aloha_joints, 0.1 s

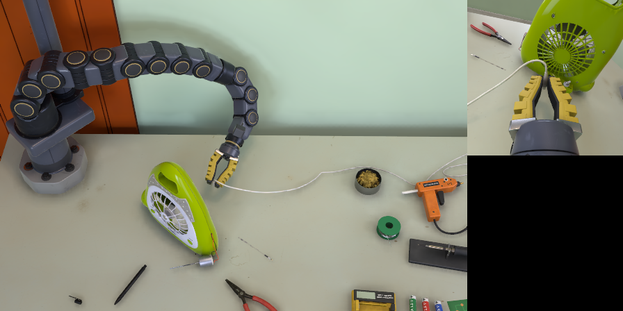R joints -46 30 -10 10 -46 36 -47, 364 235 88, 34 -90 -29, -89 -40 21, 2. Camera 1115 -374 1350, -47 42 -77, 69 73 -2
[-0.800, 0.521, -0.171, 0.180, -0.797, 0.634, -0.825, 0.03]

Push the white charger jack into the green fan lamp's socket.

[-0.920, 0.555, -0.068, 0.149, -0.872, 0.664, -0.769, 0.00]
